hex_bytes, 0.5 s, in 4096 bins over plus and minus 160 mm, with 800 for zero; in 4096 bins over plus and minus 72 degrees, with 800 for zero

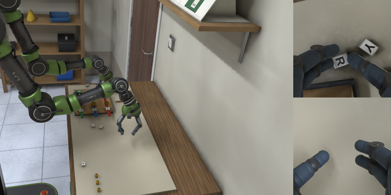R -9 830 1075, -7 98 -19, -100 -7 2, 35, tips 0 -27 146, 12 26 147, -12 25 147. L -191 925 1647, -11 94 33, 99 12 0, 14, tips 0 16 144, 12 -12 144, -12 -18 146. Base. Camera 957, 5 51 86, 100 -10 0

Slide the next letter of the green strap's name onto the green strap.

800800800800800800B8C8008008008008008008008008008C779E64F714854AB3FCD80082C8158007EB80A8007FC80A800800800
